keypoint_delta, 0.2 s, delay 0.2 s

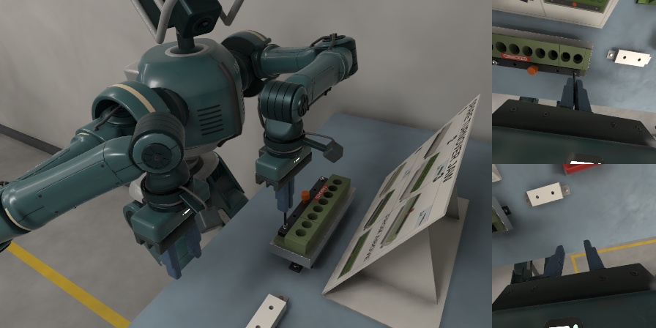R -123 427 390, -1 100 0, -54 0 -84, 38. L 45 447 537, 1 100 2, -62 2 -79, 5. Base. Camera 586, -4 55 83, 100 6 0

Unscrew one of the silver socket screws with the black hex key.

R500500500 L500501499520500502480500502 B500500500
